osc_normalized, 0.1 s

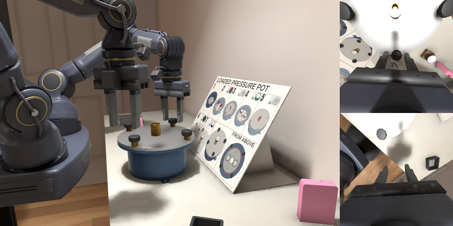R 297 -298 193, 1 0 -100, 80 -60 0, 47. L 457 -53 134, 0 0 -100, -66 75 0, 47. Base. Camera 288 -844 327, 19 96 -21, 98 -20 -3

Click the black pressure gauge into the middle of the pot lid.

[-0.026, -0.097, -0.003, -0.001, -0.004, 0.112, 0.14, -0.003, 0.007, 0.062, 0.000, 0.001, 0.040, -0.07, 0.000, 0.000, 0.000]
